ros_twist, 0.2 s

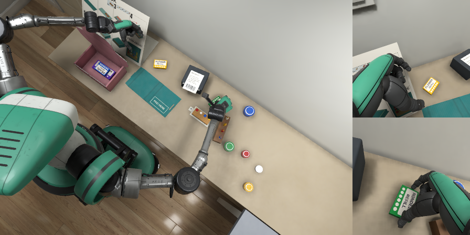R 650 -369 21, 7 24 -97, 96 -28 0, 52, tips 15 0 125, 15 89 125, 6 44 74, -10 40 66, -21 39 59. L 594 120 231, 1 -47 -88, -100 -1 -1, 50, tips 15 -2 124, 15 -91 125, 6 -43 74, -10 -40 66, -22 -39 59. Base. Camera 236 -394 1162, 18 14 -97, 60 -80 0

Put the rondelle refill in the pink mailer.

right_twist: {linear: {x: 0.002, y: 0.008, z: -0.024}, angular: {x: 0.00, y: 0.00, z: 0.00}}
right_gripper: {position: 0.049}
right_thumb: {thumb_x: 0.000, thumb_y: -0.020, thumb_z: 0.001}
right_index: {index_x: 0.000, index_y: 0.005, index_z: 0.001}
right_middle: {middle_x: 0.000, middle_y: 0.000, middle_z: 0.000}
right_ring: {ring_x: 0.000, ring_y: 0.000, ring_z: 0.000}
right_little: {little_x: 0.000, little_y: 0.000, little_z: 0.000}
left_twist: {linear: {x: 0.000, y: 0.000, z: 0.000}, angular: {x: 0.00, y: 0.00, z: 0.00}}
left_gripper: {position: 0.050}
left_thumb: {thumb_x: 0.000, thumb_y: 0.000, thumb_z: 0.000}
left_index: {index_x: 0.000, index_y: 0.000, index_z: 0.000}
left_middle: {middle_x: 0.000, middle_y: 0.000, middle_z: 0.000}
left_ring: {ring_x: 0.000, ring_y: 0.000, ring_z: 0.000}
left_little: {little_x: 0.000, little_y: 0.000, little_z: 0.000}
cmd_vel: {linear: {x: 0.000, y: 0.000}, angular: {z: 0.00}}
